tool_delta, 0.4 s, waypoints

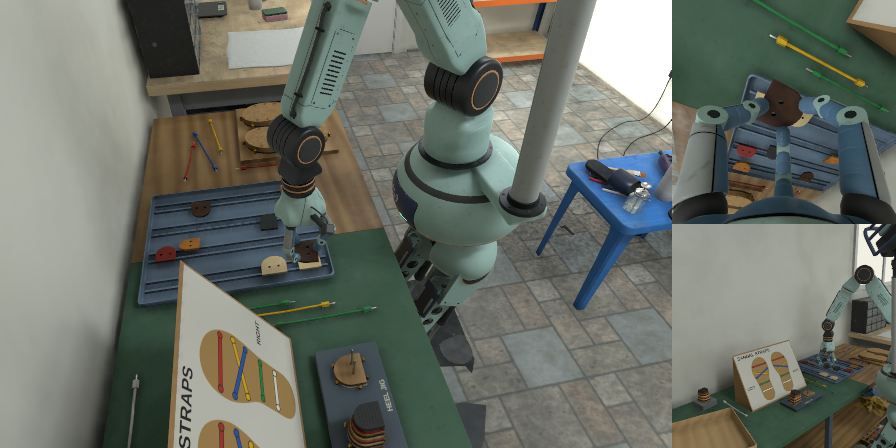R -66 674 644, 0 100 -1, -99 0 -10, 39, tips 0 -28 145, 24 14 146, -23 12 146. Base. Camera 797, 0 69 73, 100 0 0

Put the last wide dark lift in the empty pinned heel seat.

R645458501500501495485t500516493i479488489m522488488 B500500500
